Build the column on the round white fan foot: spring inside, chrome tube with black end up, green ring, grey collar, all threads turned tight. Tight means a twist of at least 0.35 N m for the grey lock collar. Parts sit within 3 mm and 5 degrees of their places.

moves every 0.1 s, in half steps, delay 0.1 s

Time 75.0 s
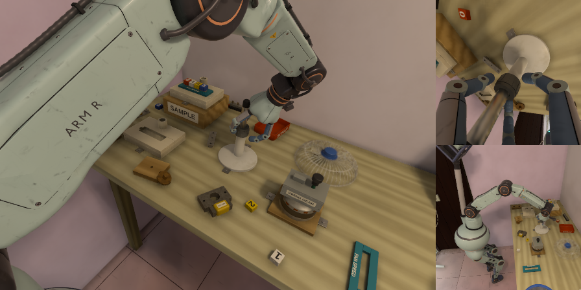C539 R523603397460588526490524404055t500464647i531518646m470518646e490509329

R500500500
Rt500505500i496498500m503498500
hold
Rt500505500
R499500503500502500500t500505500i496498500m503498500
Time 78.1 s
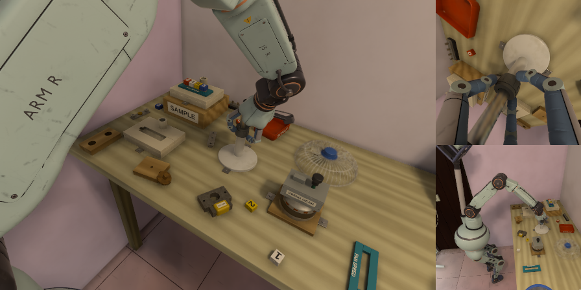C539 R523604396481588544438524425043t500469647i529506645m481519644e482496323

Ri500509501m488499502
Ri499507501m494498502
Ri499504501m498498501
hold
hold
R500482500t500495500i505503500m496503500
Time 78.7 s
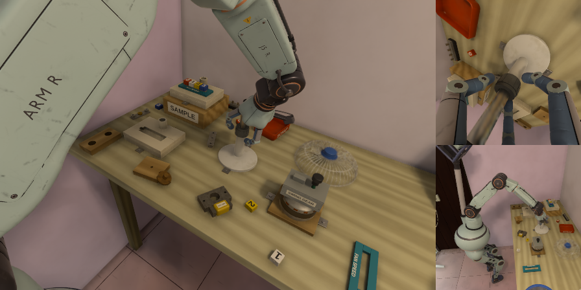C539 R523603396481588544437524426055t500464647i531517647m469518647e482496323

R500462500
R500440500i504503500m496502500
R500426500
R500408500
R500400500
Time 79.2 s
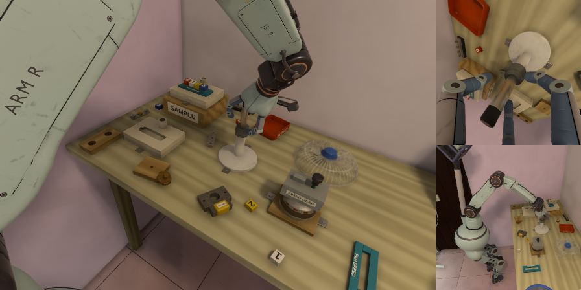C539 R523591396481588544437524426065t500460647i535520647m465520647e478491320

R500402500
R500408500
R500428500
R500454500
R500476500
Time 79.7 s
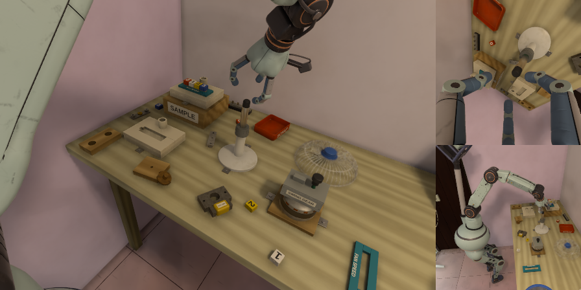C539 R523567396481588544437524426065t500459647i535520647m465520647e473484314

R498492501500500500500
hold
hold
hold
hold
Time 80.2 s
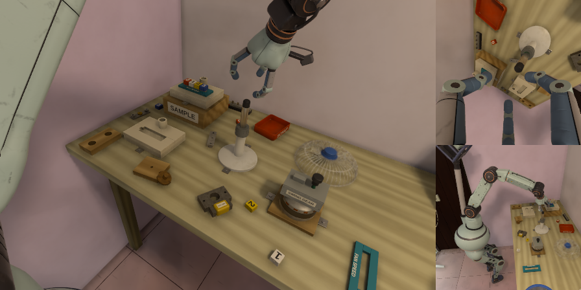C539 R523564396481588544437524426065t500459647i535520647m465520647e472484313

hold
hold
hold
hold
hold
